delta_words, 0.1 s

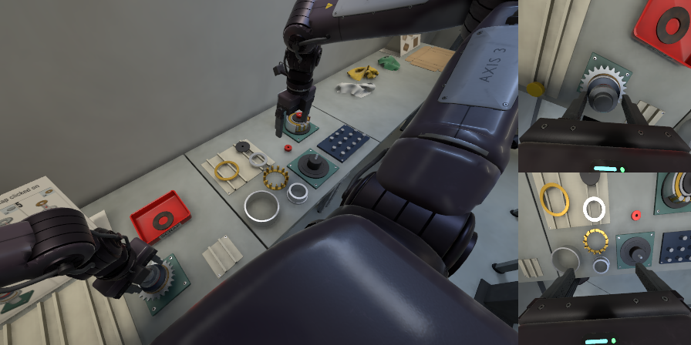R 108 392 501, 0 100 0, 75 0 66, 110. L -292 557 94, 0 100 0, 46 0 89, 62. Base. Camera 673, 0 79 61, 100 0 0

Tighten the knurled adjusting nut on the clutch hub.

R right 0 tipaway 0 L down 1 near 1 ccw 6 B500500500
